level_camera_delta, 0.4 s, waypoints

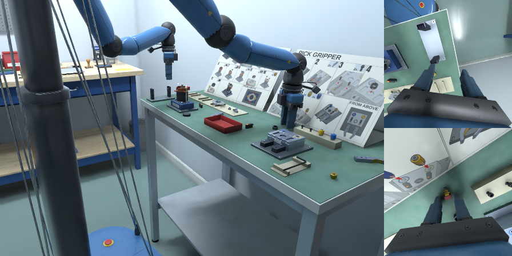R 364 365 1018, 0 100 0, 18 0 -98, 32. L -117 273 1464, 0 100 0, -13 0 99, 62. Base. Camera 380, 0 36 93, 100 -1 0

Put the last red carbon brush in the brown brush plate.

R500500501500500500475 L500500500 B500500500
